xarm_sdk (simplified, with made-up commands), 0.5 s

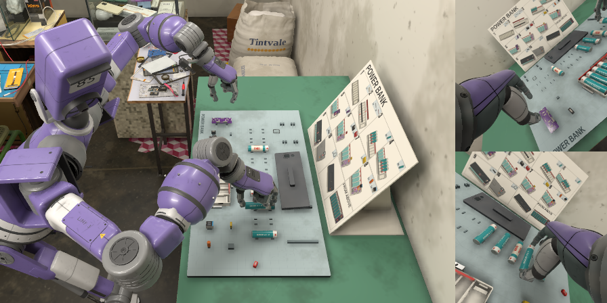R 576 -139 64, 3 0 -100, 100 1 3, 39, tips 15 10 124, 15 84 125, 6 44 66, -10 42 58. L 487 252 111, 0 0 -100, -98 18 0, 23, tips 15 -20 125, 15 -73 126, 6 -44 74, -10 -40 67. Base. Camera 509 -857 911, -1 73 -68, 100 0 -1
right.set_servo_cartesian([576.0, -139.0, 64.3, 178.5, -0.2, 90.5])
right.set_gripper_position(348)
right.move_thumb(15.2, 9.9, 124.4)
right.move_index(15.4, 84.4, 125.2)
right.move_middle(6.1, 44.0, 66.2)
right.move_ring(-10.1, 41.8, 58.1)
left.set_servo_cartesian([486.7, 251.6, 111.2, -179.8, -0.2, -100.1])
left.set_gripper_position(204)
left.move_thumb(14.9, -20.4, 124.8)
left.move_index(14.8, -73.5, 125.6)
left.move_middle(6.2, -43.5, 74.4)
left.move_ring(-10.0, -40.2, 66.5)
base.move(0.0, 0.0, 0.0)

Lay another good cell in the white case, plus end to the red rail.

right.set_servo_cartesian([502.6, -41.0, 68.3, 174.0, -0.2, 90.9])
right.set_gripper_position(219)
right.move_thumb(16.2, 25.5, 123.3)
right.move_index(16.2, 69.6, 124.2)
right.move_middle(6.1, 45.0, 62.6)
right.move_ring(-10.1, 42.1, 56.5)
left.set_servo_cartesian([486.7, 252.0, 111.1, -179.8, -0.2, -100.1])
left.set_gripper_position(206)
left.move_thumb(14.7, -20.5, 124.8)
left.move_index(14.4, -73.3, 125.0)
left.move_middle(6.1, -43.6, 74.6)
left.move_ring(-9.7, -40.2, 66.2)
base.move(0.0, 0.2, 0.0)
